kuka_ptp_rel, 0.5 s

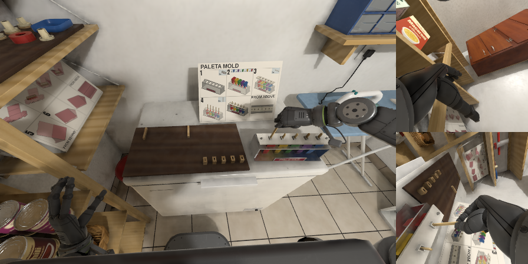R joints 71 89 -80 113 119 -38 -80, 472 -324 186, 49 2 -87, 20 97 13, 0, tips 13 33 105, 15 43 105, 5 38 55, -8 36 48, -18 35 43. L joints -61 8 12 136 16 53 21, 262 269 215, 99 -15 6, 1 -30 -95, 81, tips 13 10 103, 18 -89 104, 3 -90 105, -11 -90 102, -24 -88 86. Torso joints 770. Base. Head -3 50. Camera 127 -5 585, 64 -3 -77, -5 -100 0

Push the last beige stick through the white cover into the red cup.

R: PTP_REL {A1 -4.80, A2 -2.22, A3 -2.33, A4 -3.01, A5 4.22, A6 4.15, A7 -9.12}
